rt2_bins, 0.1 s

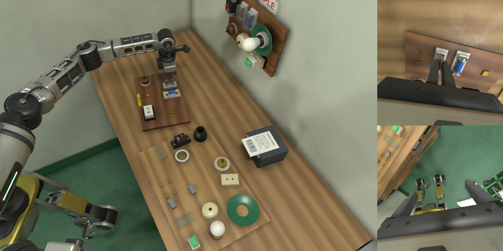R 352 -196 331, 0 0 -100, 0 -100 0, 110. L 410 616 65, 0 0 -100, 31 -95 0, 9. Base. Camera 576 -224 933, -6 57 -82, 100 9 -1

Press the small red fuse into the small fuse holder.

0 128 128 128 128 128 128 0 128 128 127 128 128 128 255 128 128 128
